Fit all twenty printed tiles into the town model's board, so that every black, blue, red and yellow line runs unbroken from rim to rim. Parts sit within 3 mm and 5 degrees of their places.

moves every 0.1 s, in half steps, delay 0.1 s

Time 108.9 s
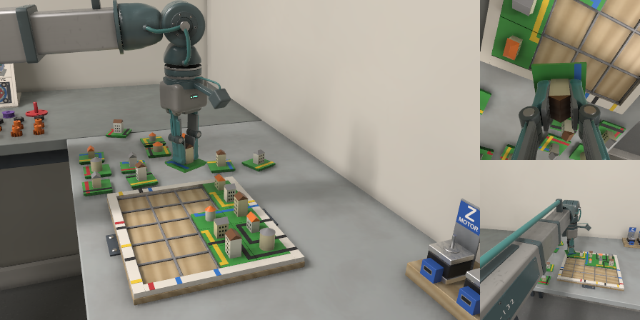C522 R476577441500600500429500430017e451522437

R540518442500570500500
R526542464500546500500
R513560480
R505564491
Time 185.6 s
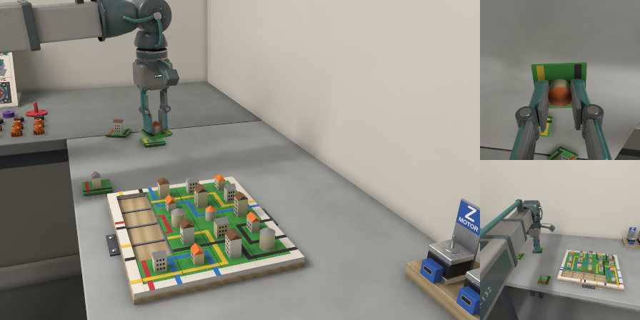C522 R455577482500600501420500439022e432522472

R525500353498436499500
R526500351498436499500
R524500350498436499500
R524500350500436500500
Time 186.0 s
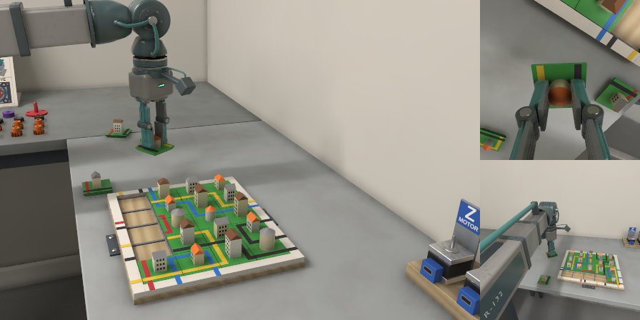C522 R458577460500600501445501417022e434522453

R524500350500436500500
R524500350498436499500
R524500350498436499500
R524500350498436499500
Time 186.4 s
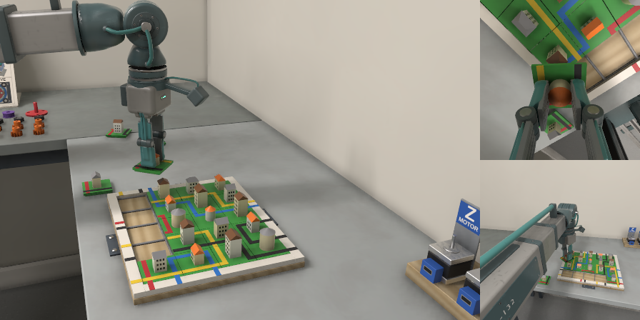C522 R461577437500600501475501403022e437522433

R526500351498436499500
R525500353497436501500
R523500361497438501500
R522500372498442499500
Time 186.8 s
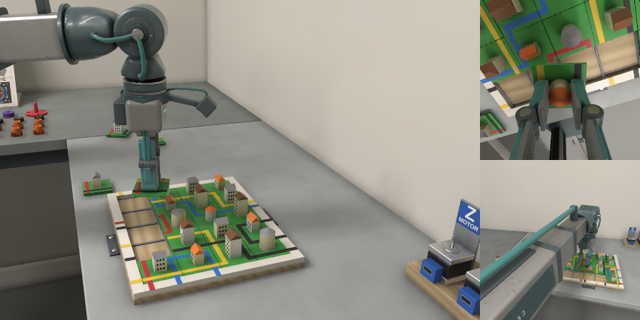C522 R465577414500600501509501400022e439522414

R516508396498452499500
R513522423500462500500
R507544452
R504562475
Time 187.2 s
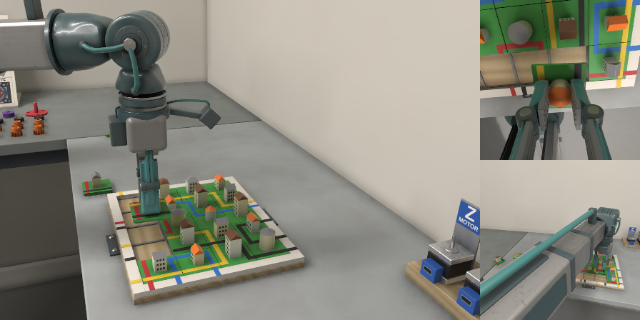C522 R467579398500600500534500406022e442523400

R501562489
R501552498498498499500
R500532500
hold
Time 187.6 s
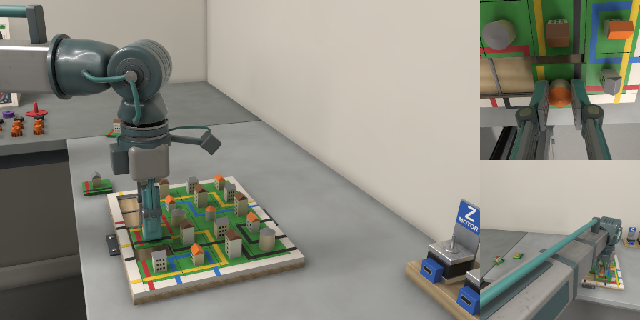C522 R467588396500600500537500407022e443530397

hold
R500502500
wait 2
R500508500
R500514500
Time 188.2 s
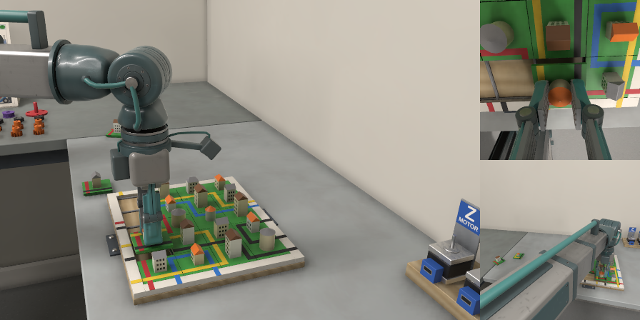C522 R468589396500600500537500407022e443532398

R500518500
R500516500
R502512501
R503508499
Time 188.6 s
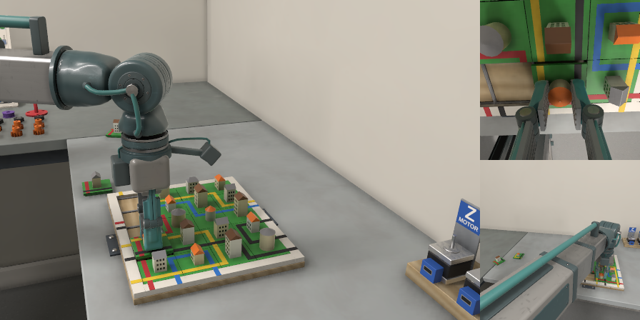C522 R467592396500600500537500407022e443534398

R503508499
R501510498
hold
hold
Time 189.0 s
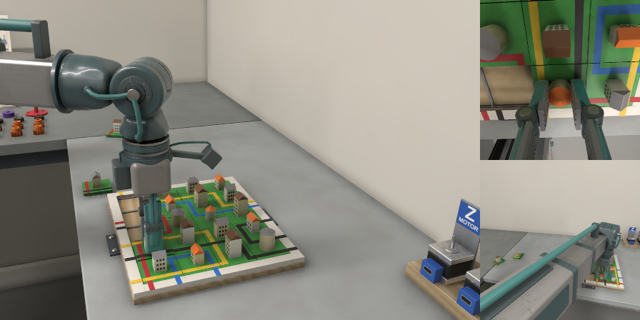C522 R468593396500600500537500407022e443535397

hold
R500502500500500500514
hold
hold
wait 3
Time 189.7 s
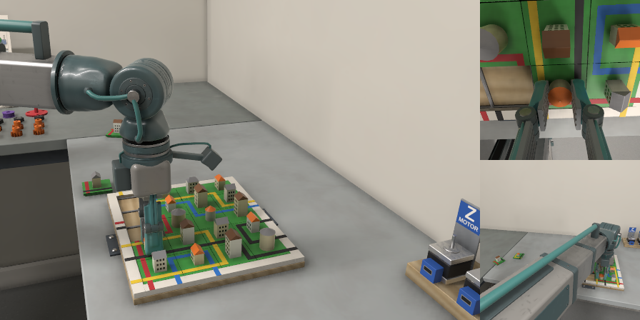C522 R468593396500600500537500407025e443535397

hold
hold
R500498500
R500488500
R500472500
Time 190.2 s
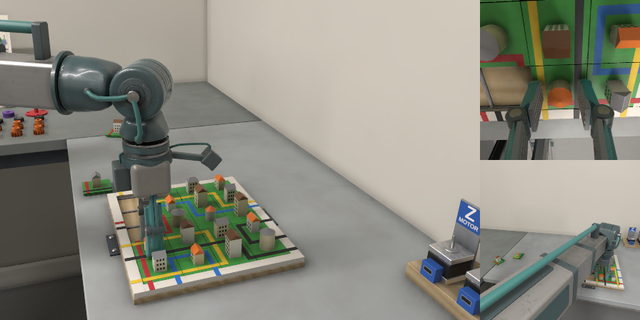C522 R468593396500600500537500407036e443536397

R500448500
R498432504
R493434519500502500500
R484452539500504500500
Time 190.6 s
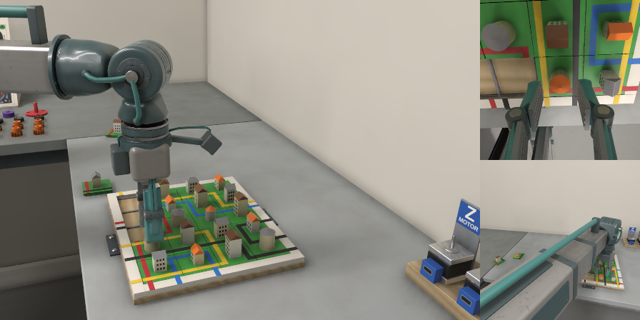C522 R468586396500600500537500407036e443530397

R474472568500506500500
R464488594500508500500
R455494616500510500500
R449498631500512500500
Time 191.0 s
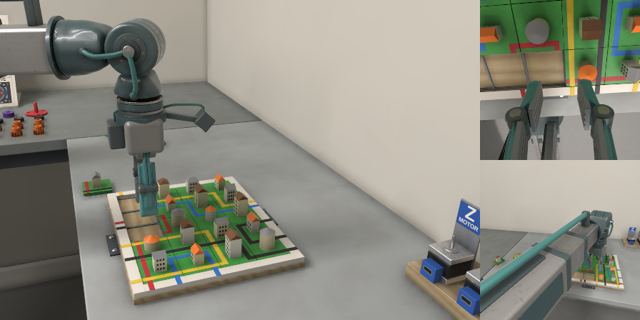C522 R464581406500600500534500406036e440525404

R447500637502512501500
R445500640502512501500
R445500640502512501500
R446500641500512500500
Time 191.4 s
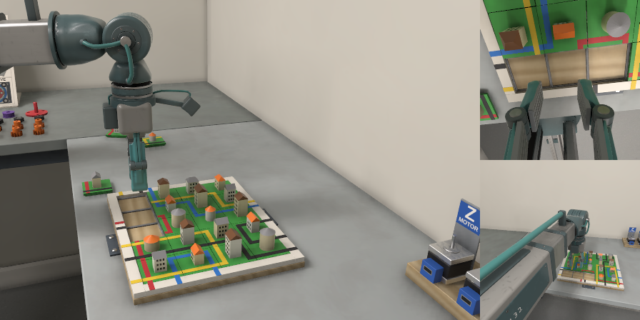C522 R456581427500600500528500404036e433525421

R446500641500512500500
R446500641502512501500
R445500640502512501500
R445500640502512501500
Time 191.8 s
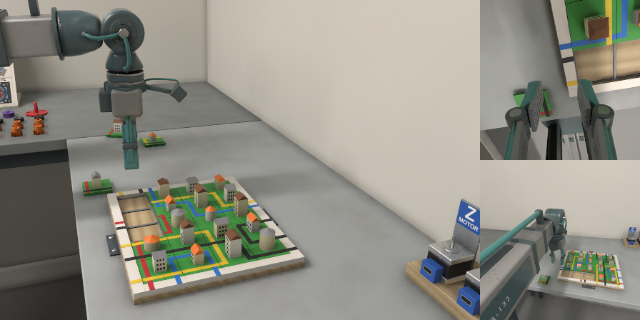C522 R449581449500600499522499402036e426525439

R445500640502512501500
R446500641502512501500
R446500641502512501500
R446500641502512501500
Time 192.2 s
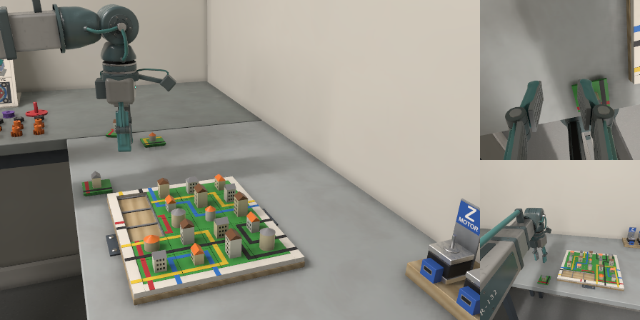C522 R441581470500600500515500401036e419525457

R446500641500512500500
R444500642501512498500
R444500642501512498500
R445500640502512501500
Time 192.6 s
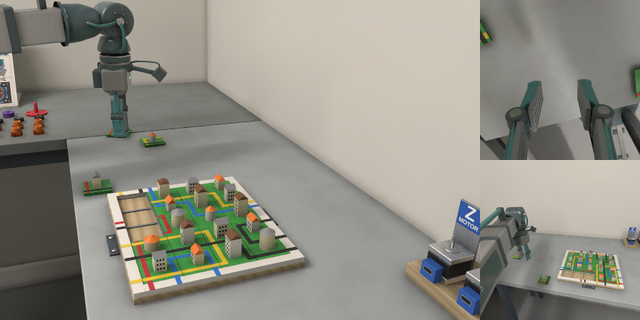C522 R433581492500600499509499400036e413525476

R446500641502512501500
R446500641502512501500
R446500641502512501500
R447500635502512501500
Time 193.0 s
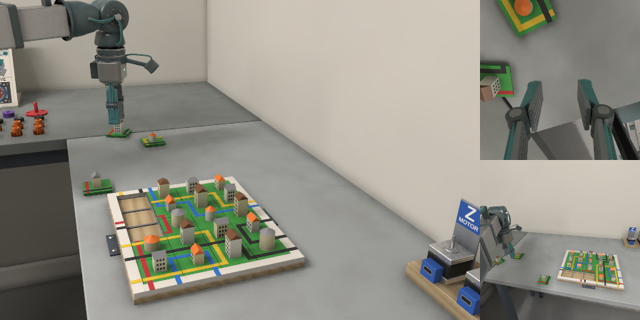C522 R425581514500600499502499400036e408525494

R453502620502510501500
R461506599502510501500
R472514571
R483520545
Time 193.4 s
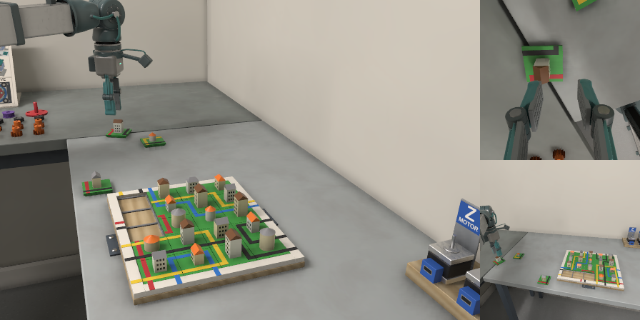C522 R418581532500600500497500400036e403525512

R491518522500502500500
hold
R498504504
hold
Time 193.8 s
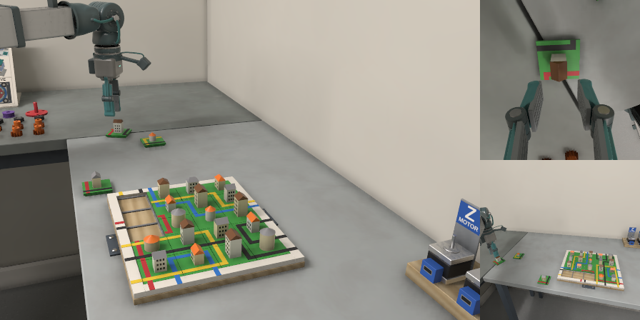C522 R417584536500600500495500400036e401527517

hold
R506516501
R513532500
R518550500
R518558500
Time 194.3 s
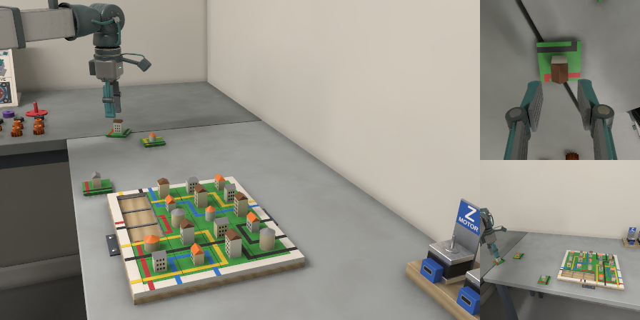C522 R417586536500600500495500400036e402529517

R512554499
R507542499
R503526499
R503516499
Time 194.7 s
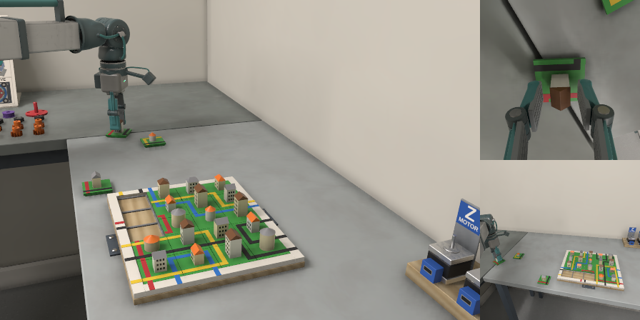C522 R419594536500600500495500400036e404536517

hold
hold
R500500500
R500500500500500500464
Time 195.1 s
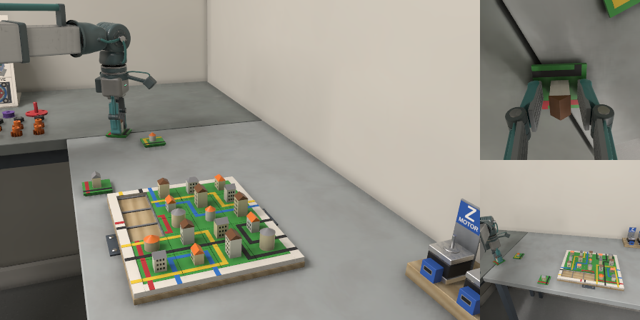C522 R420596536500600500495500400036e404538517

hold
hold
hold
hold
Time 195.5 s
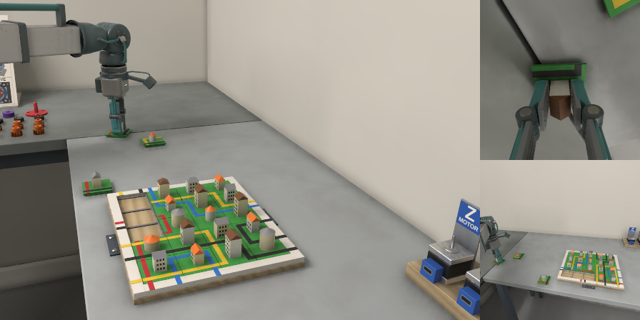C522 R420596536500600500495500400017e404538517

hold
hold
hold
R500486500
R500470500
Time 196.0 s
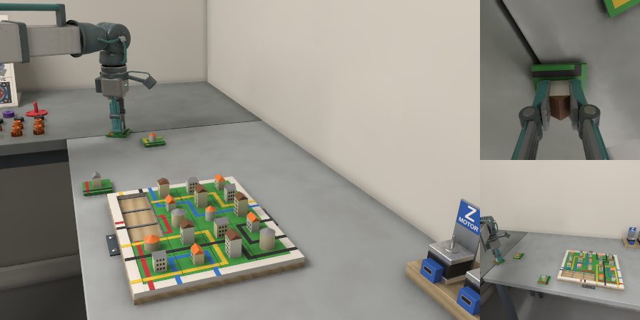C522 R420596536500600500495500400017e404538517

R499438497
R501414494500498500500
R506408480500490500500
R513416462500480500500
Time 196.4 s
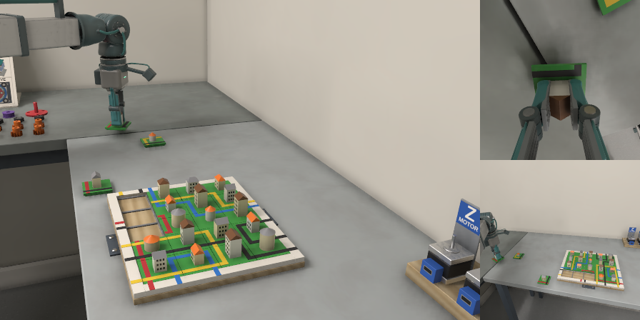C522 R420589536500600500495500400017e404532517

R525442432500466500500
R534466405500454500500
R542486380500444500500
R547496367500440500500
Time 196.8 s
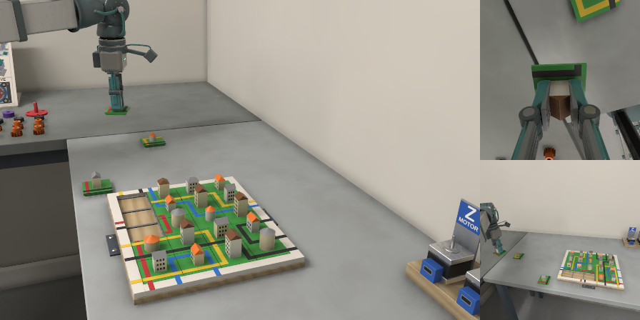C522 R423578528500600500510500400017e406522509

R549500359500436500500
R550500357498436499500
R551500355498436499500
R551500355498436499500
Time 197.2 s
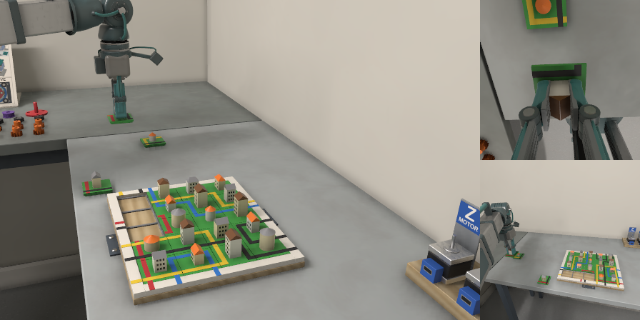C522 R429577507500600501541501409017e411522490

R551500355498436499500
R551500355498436499500
R550500357498436499500
R550500357500436500500
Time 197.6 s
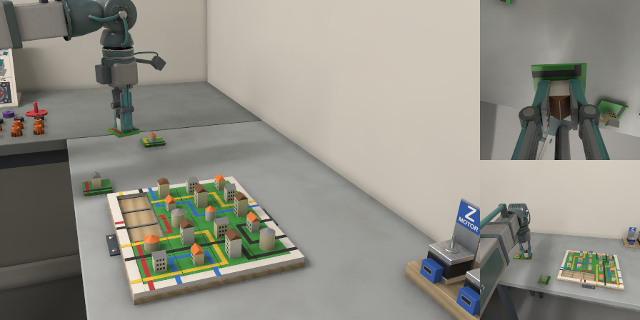C522 R437577485500600500569500427017e416522471

R551500355500434500500
R551500355500434500500
R551500355498434499500
R551500355498436499500
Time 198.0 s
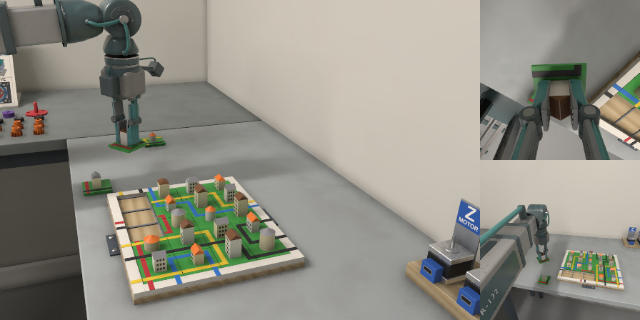C522 R444577463499600501589501455017e422522452

R551498355498436499500
R551498355498436499500
R550500357498436499500
R550500357498436499500
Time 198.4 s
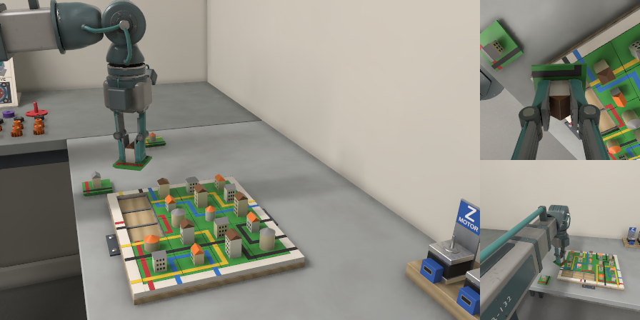C522 R452577440499600501599501487017e428522434

R547500362498438499500
R543502374498440499500
R536510397500450500500
R526522424500460500500
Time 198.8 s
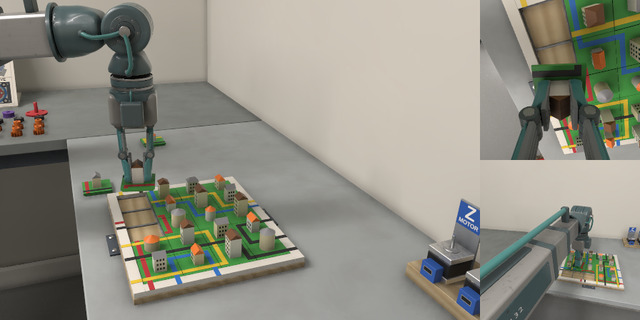C522 R459577419500600500598500520017e434522417

R518542453
R509560475
R503562490498494499500
R501552498
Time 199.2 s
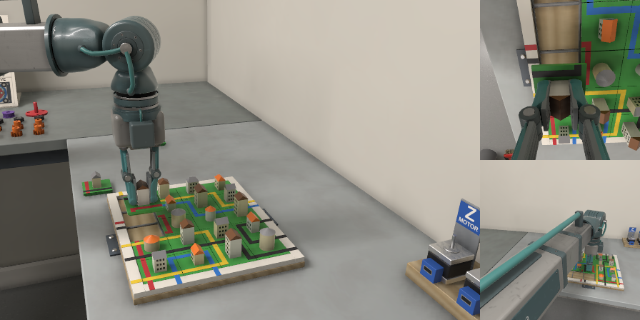C522 R462582409499600500593500536017e437526408

R500534500
hold
hold
hold
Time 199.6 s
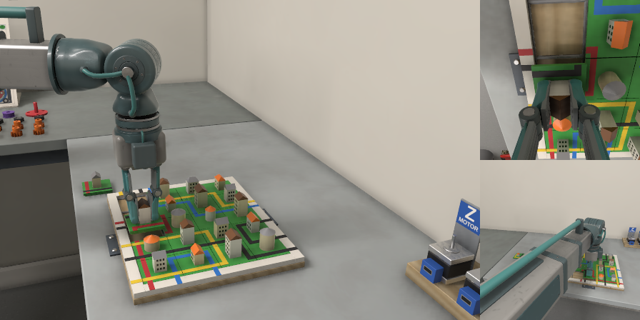C522 R462589409500600500593500537017e437532408

hold
R500506500
R500514500500502500500
R500518500
R500518500
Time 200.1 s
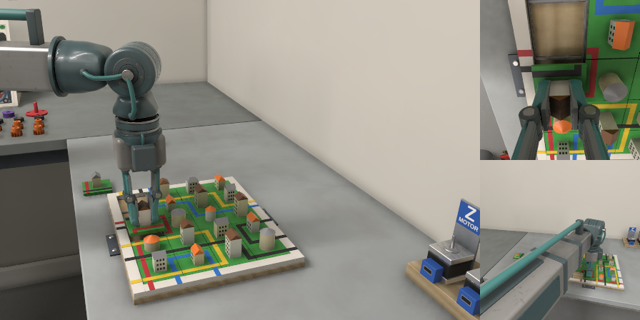C522 R462590409500600500593500537017e437533408

R502512501
R503508499
R503508499
R501508498
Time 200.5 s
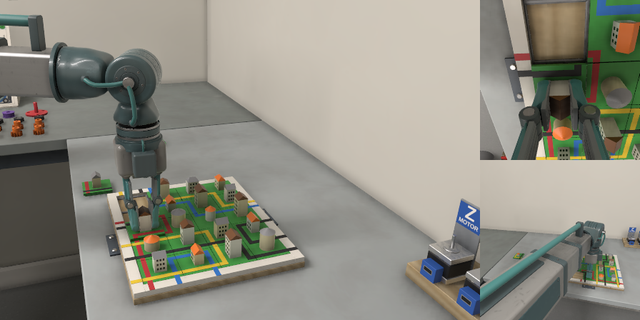C522 R462592409500600500593500537017e437535408

R499508497
hold
hold
hold
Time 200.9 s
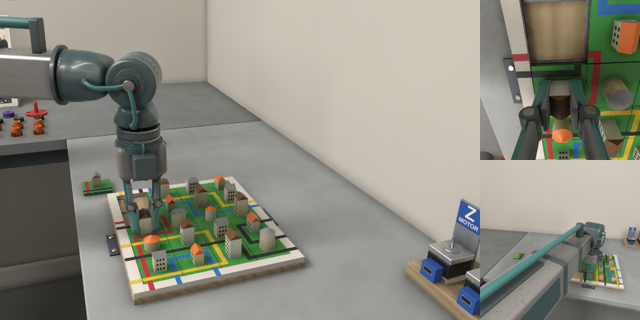C522 R462593409500600500593500537017e437535408

R500502500500500500519
hold
hold
R500502500
hold
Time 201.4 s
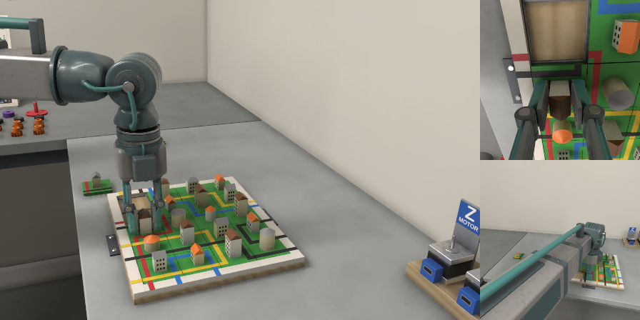C522 R463594409500600500593500537029e437536408

hold
R500492500
R500478500
R500458500
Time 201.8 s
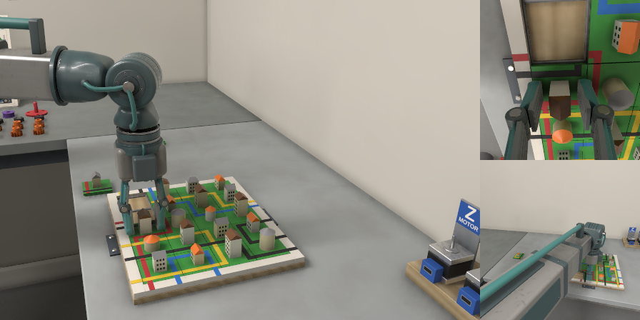C522 R463593409500600500593500537036e437536408

R499436502500502500500
R492430511500512500500
R478442525500528500500
R460464547500550500500
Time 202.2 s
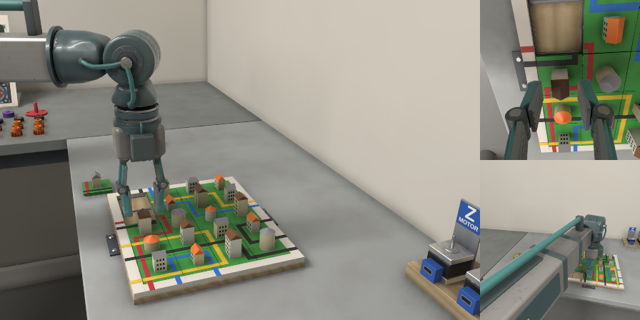C522 R462584409500600500594500534036e437529408

R441484569500574500500
R425494587500592500500
R416498600500604500500
R409498606500608500500
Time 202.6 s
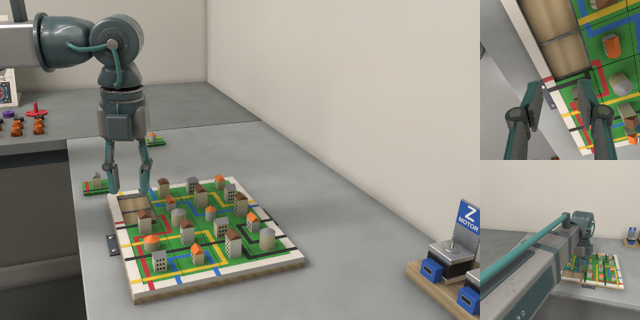C522 R454581420500600500600500497036e430525416

R407500609502612501500
R407500609502612501500
R407500609502612501500
R413502601502606501500
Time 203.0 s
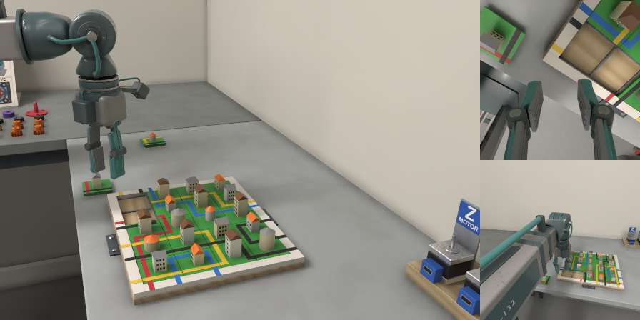C522 R440581436500600500582500443036e417525429

R424504589502596501500
R441510569502578501500
R461518545502554501500
R477520526502532501500
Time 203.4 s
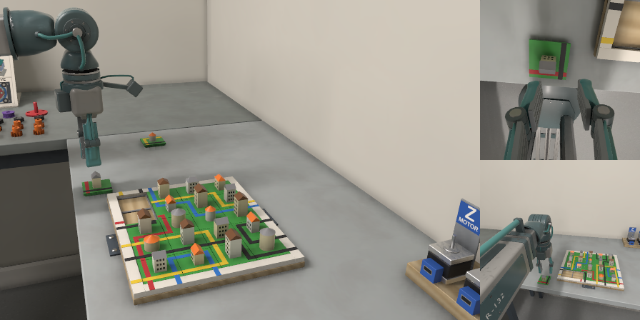C522 R429582450500600500546500411036e406526440

hold
hold
R499502502500502500500
hold
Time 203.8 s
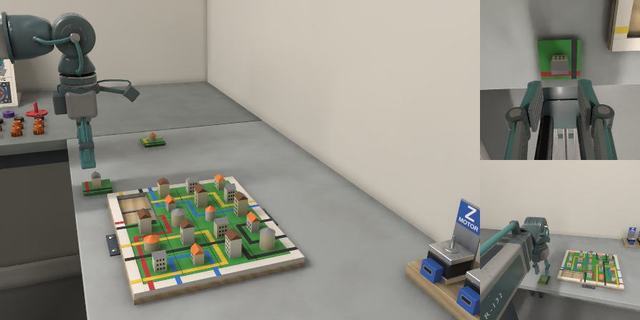C522 R427584452500600500536500407036e404528443

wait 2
R506516501
R513532505
R517550507
R517558507
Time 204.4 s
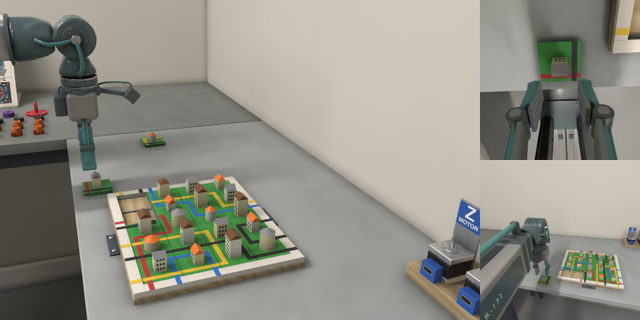C522 R427586452500600500536500407036e404529443

R512552504
R506542501
R502526501
R500516500
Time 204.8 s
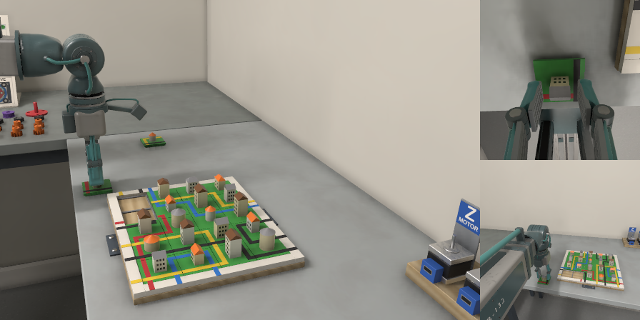C522 R430594453500600500536500407036e406536444

hold
hold
hold
R500500500500500500464
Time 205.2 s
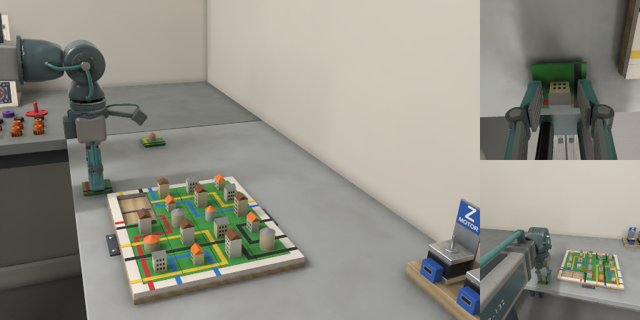C522 R430596453500600500536500407036e406537444

hold
hold
hold
hold
hold
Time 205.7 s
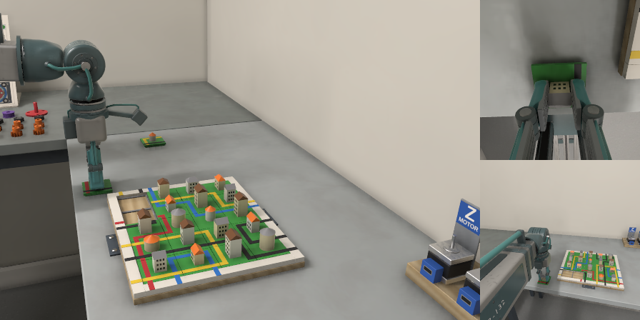C522 R430596453500600500536500407019e406537444

hold
hold
R500486500
R500470500
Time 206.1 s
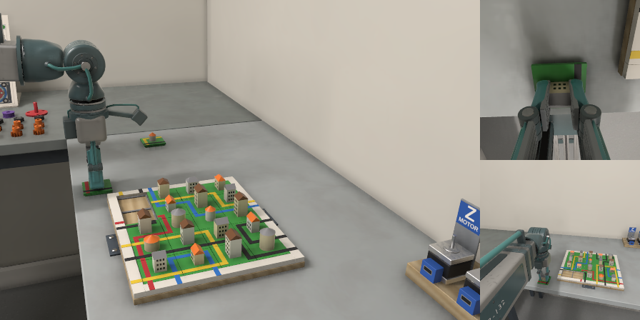C522 R430596453500600500536500407018e406537444

R500440500
R501416498500496500500
R507408490500486500500
R517416480500470500500
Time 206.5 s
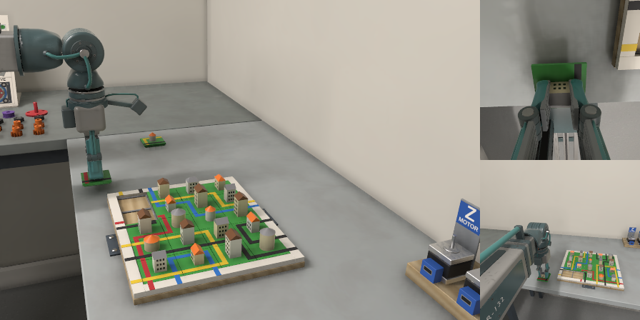C522 R430589453500600500537500407018e406532444

R532440465500446500500
R547466450500426500500
R557484439500410500500
R564494430500402500500
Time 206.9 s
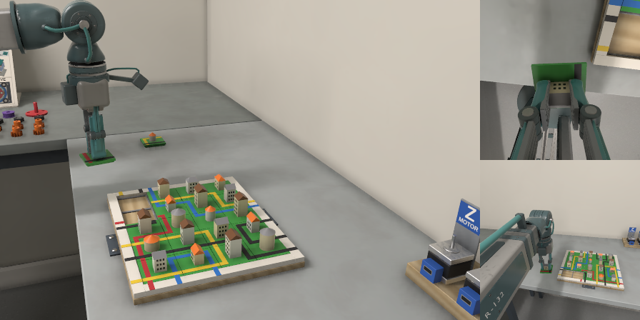C522 R433578449500600500556500417018e410523440

R566498426498396499500
R568500423498394499500
R569500423498394499500
R569500423498394499500
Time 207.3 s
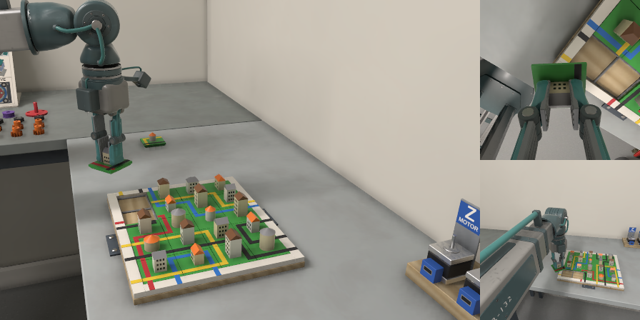C522 R443577438500600500590500457018e419522432

R565500428500398500500
R558502436500404500500
R546510447500420500500
R534522461498438499500
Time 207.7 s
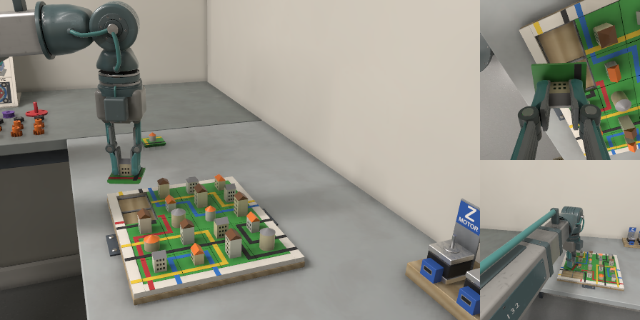C522 R453577427499600500600500510018e428522423

R522544475498462499500
R511562488
R505564496500492500500
R501552498
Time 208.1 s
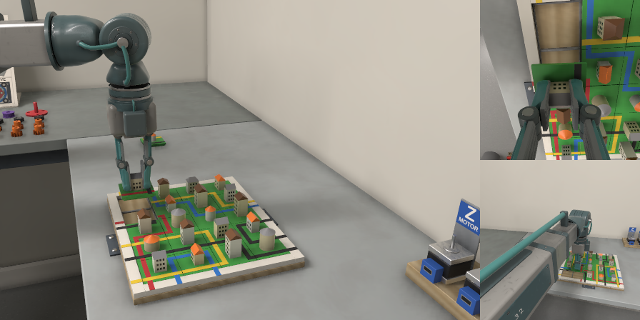C522 R457582422500600500593501535018e433527419

R500532500
hold
hold
hold
